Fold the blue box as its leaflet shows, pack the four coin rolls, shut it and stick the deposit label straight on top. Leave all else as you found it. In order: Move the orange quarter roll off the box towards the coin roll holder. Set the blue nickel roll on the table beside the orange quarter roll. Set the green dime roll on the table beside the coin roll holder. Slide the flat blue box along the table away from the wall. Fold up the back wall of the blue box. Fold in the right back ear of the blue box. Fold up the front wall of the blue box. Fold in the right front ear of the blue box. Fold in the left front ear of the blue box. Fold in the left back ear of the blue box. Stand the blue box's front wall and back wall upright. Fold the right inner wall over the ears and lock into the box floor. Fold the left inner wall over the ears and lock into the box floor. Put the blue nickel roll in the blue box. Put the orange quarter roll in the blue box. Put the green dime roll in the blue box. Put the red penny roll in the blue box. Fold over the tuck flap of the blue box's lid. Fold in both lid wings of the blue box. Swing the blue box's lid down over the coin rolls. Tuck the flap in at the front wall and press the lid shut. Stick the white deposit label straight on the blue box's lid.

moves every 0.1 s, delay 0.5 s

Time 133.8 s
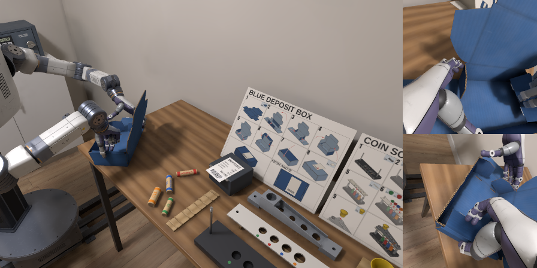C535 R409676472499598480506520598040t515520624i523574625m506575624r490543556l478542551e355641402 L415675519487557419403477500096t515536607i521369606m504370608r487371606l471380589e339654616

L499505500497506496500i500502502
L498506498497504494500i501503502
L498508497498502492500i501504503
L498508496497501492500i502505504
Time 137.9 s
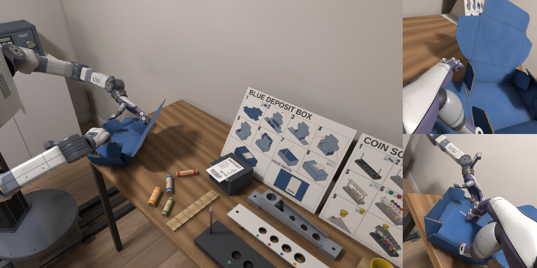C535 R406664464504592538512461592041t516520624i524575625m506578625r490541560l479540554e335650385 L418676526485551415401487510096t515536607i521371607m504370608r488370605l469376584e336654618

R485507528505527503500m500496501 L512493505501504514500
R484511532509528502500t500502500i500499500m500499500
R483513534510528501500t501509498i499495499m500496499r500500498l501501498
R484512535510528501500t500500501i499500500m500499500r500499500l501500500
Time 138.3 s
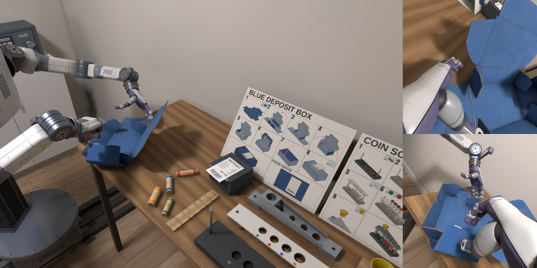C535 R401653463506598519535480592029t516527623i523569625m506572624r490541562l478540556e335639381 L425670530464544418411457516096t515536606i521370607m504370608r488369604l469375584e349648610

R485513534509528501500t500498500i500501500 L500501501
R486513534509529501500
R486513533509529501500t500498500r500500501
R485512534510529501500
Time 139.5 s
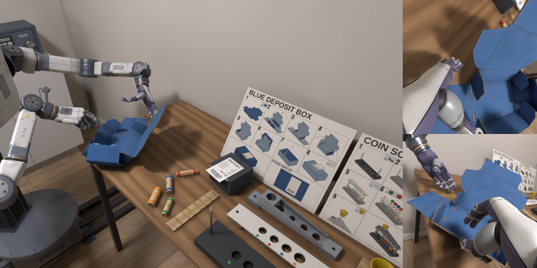C535 R382665503529590533595470495026t515526624i524568625m506567625r490540566l479539559e343671416 L429668532454538420420443519096t515536606i521370607m504370608r488369604l469375584e354646605

hold
R500500499
hold
hold
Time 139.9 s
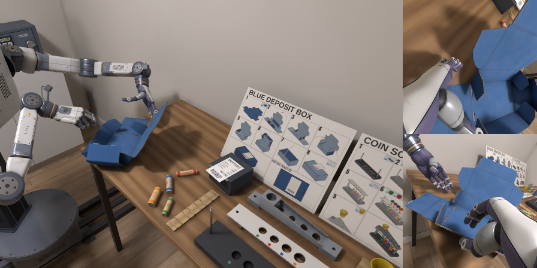C535 R382665503531589532595470493026t515526624i524568625m506567625r490540566l479539559e343671417 L429668532454538420420443519096t515536606i521370607m504370608r488369604l469375584e354646605

hold
R505510503500502499500t500503500i500499500m500498500 L500504490500502501500
R510521506500503498500t501510498i499496499m500495498r500501498l500500499 L499508480500504501500
R513526507500503498500t500504499i500498500m500498499r500501500l500501500 L496509476500504501500
R513523505500502498500t501511497i499494499m500495498r500501498l500501498e495504499 L494506479
R512519502t500499500i500501500m500500501r500500501l500500501 L493504482
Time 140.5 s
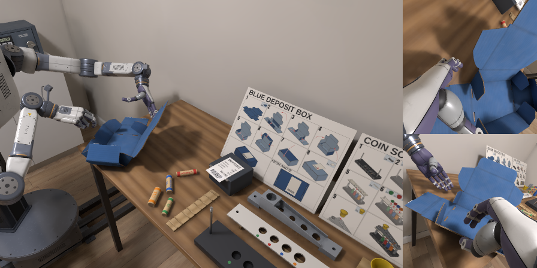C535 R383666503531589532595470493026t515526624i524568625m506567625r490540566l479539559e343671416 L429668532454538420420443519096t515536606i521370607m504370608r488369604l469375584e354646605

R511515500t500505499i500498500m500497500r500500498l500500499 L494502484
R508510499t499493502i501498501m500498501r500499501l500499501 L495501485
R504504499500500501500i501498501m500496501 L495500487
R503499500500500503500i500496501m500497501 L492500495500499496500
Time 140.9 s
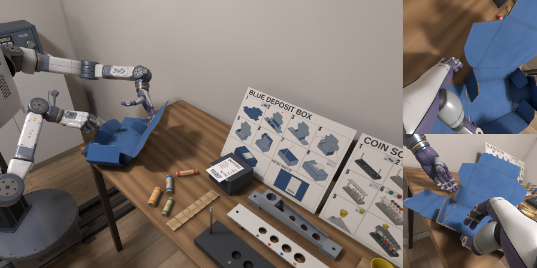C535 R387674506534589531594468489016t516533623i523565625m506564624r490541565l479540559e341674417 L427671524450537422422442522096t515536606i521370607m504370608r488369604l469375584e356647601

R505496501501499506500t500497501i500495500m500496500 L488500502499498492500e487503518
R506495502501498508500i500494500m500495500 L487501506499498490500
R507496501501498508500i500493499m500495500 L489502506499498490500
R507497501501498508500i500494500m500495500 L490504505499498490500i501500501
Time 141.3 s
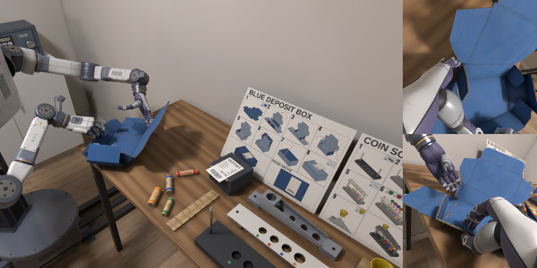C535 R391679505534589531594468489015t515532624i524562625m506561625r490540565l479539559e339674416 L425671518450537422422442522096t515536606i521370607m504370608r488369604l469375584e356649600

R508497501501498508500t500503500i500495500 L491504504498498490500
R507498502500498508500t501513497i499496498m500496498r500501499l500501499 L491505504499498491500
R508498501500498508500t502523492i498493495m499493495r500500497l501501498 L491506505499498491500
R508498501501498508500t503529488i497490494m499490493l501501497 L491506505499498490500i500502502
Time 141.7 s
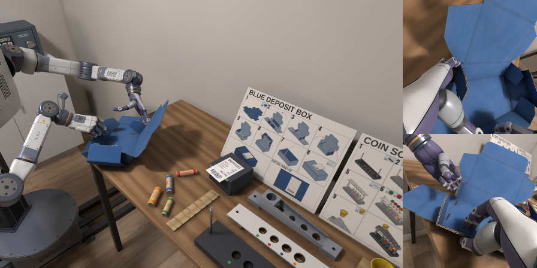C535 R393677506523592533597478491012t515528625i524555625m506555625r490540566l479539559e342672417 L420672519458543420413454520096t515536606i521370606m504370608r488369604l469375584e350650607

R508499501501498508500t503523490i498493496r500500497 L491506504499498490500
R507500502500498508500i498491497m499489495r500500497l500500498 L491506504499498490500i499503502
R506500502500498506500t503521492l500500498 L491506504499499491500
R504500503500498504500i498491496r500500497l500500498 L491507504500498491500i499503501
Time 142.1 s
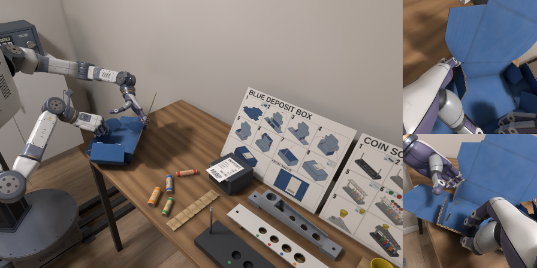C535 R395676507512593534599490494000t515536623i523549623m506551624r490540564l479540558e345670418 L417674521467547418407467518096t515536606i522369606m504370608r488369604l469375584e344653612

R501500503500498501500m503489494l500501498 L492507503500498490500i499503501
R499500502500498500500t504523491r500500497l500501498 L492507504500498490500
R499500502 L493506503499498491500
Rt502522491m497491495r499501498l500501498 L495504502
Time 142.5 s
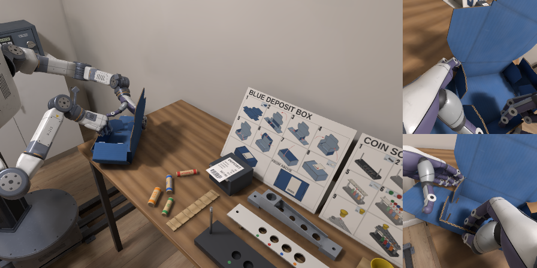C535 R398676507501594534600500497000t514536623i523548624m502550624r491540561l479540555e348668420 L414677523476550417403480516096t515536606i522370607m504370608r488369604l469375584e337655617

L498502500500500498500
hold
Rm501490494r500501499l500501499
hold
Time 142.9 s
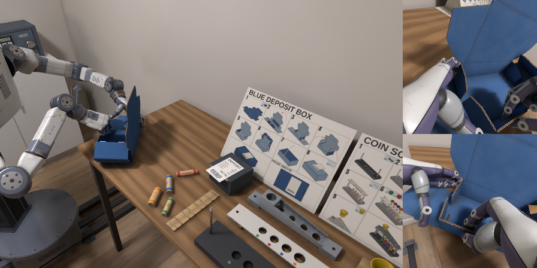C535 R397676508500594534600500499000t515536623i523549623m508550624r491540558l479541553e348668420 L411679524485553417401493513096t515536606i521370607m504370608r488369604l469375584e331656620

R501501500 L500501499500499500500
R501502500m498491494r500502499 L500501496499496500500i500503503
R500503500 L499502494499494499500
R500504500 L499502493499493499500e498502500
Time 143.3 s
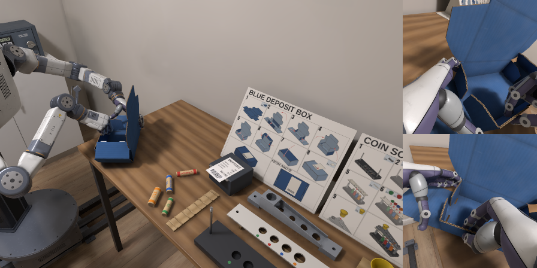C535 R397676508500594534600500499000t514536623i523548623m506550624r490541557l478542551e348668421 L411680524486553417401495513096t515536606i521370606m504370608r488369604l469375584e330656621

R500504500 L499502493499493499500
R501503500e500498497 L499502493499493499500
R501502500 L500501494499495499500t500498501r500506506l502504505
Rt504522490m497491495 L501500496500497499500t500493505i500506503m500503501
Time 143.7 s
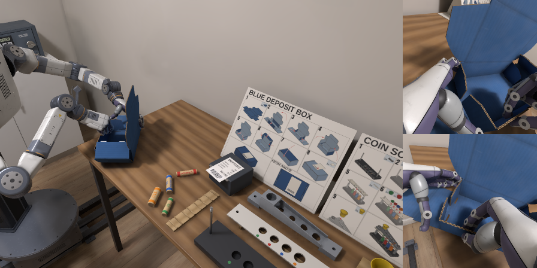C535 R397677508500594534600500499000t515536623i523548623m508550623r490543556l478542551e348668421 L411680523491553416400496508096t515536606i521370607m504370608r488369604l469375584e330657621

R500501501 L501499499500498500500t500486509i500509505m500505502
L501499499500498500500t501480512i500512507m500507503
L501499499
Lt502487508m500503502r500501500l500501501
